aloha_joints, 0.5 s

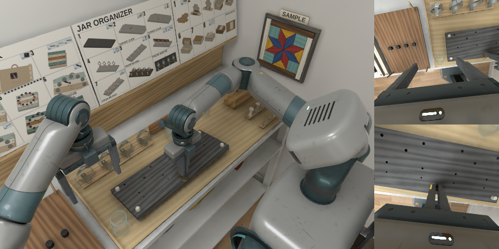R joints 92 20 -90 119 -88 90 -81, 469 -16 70, 0 -1 -100, 0 -100 1, 8. L joints 94 49 -64 114 105 -115 69, 516 276 238, 0 0 -100, 0 -100 0, 128. Torso joints 619. Base. Camera 13 413 887, 52 -51 -68, -70 -71 0
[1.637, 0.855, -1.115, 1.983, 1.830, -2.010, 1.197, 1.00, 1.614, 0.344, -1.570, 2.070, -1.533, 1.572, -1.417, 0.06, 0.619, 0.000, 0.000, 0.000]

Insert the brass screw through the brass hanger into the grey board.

[1.637, 0.855, -1.115, 1.983, 1.830, -2.010, 1.196, 1.00, 1.597, 0.344, -1.582, 2.072, -1.553, 1.565, -1.416, 0.00, 0.619, 0.000, 0.000, 0.000]
